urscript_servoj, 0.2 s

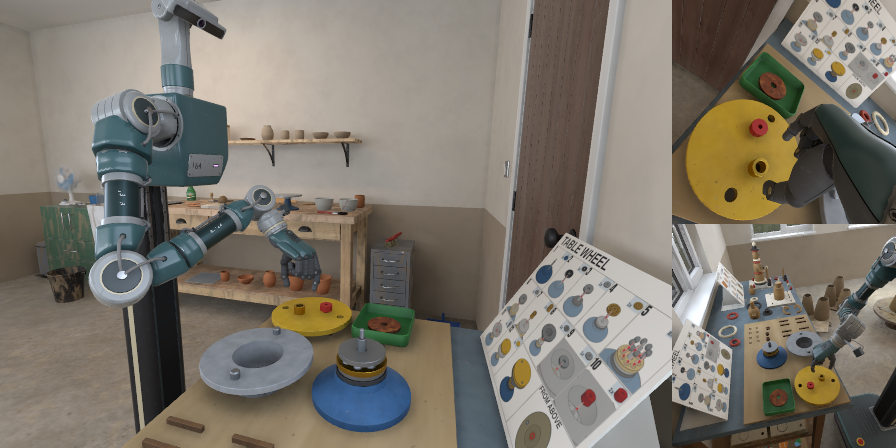R joints 14 24 -53 129 -6 -97 56, 385 -12 116, -1 0 -100, 100 -3 -1, 38, tips 15 11 124, 15 83 126, 7 43 75, -10 40 66, -21 39 60. Torso joints 798. Base. Camera 701 -738 400, -29 94 -17, 95 30 1
servoj([0.2359, 0.4130, -0.9170, 2.2467, -0.0981, -1.7013, 0.9847])
rq_move(155)
set_thumb([0.015, 0.011, 0.124])
set_index([0.015, 0.083, 0.126])
set_middle([0.007, 0.043, 0.075])
set_ring([-0.010, 0.040, 0.066])
set_little([-0.021, 0.039, 0.060])
set_torso([0.798])
set_base([0.000, 0.000, 0.0000])

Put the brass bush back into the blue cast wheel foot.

servoj([0.2225, 0.4055, -0.9334, 2.2354, -0.1183, -1.6887, 0.9942])
rq_move(154)
set_thumb([0.015, 0.010, 0.124])
set_index([0.015, 0.084, 0.126])
set_ring([-0.010, 0.040, 0.067])
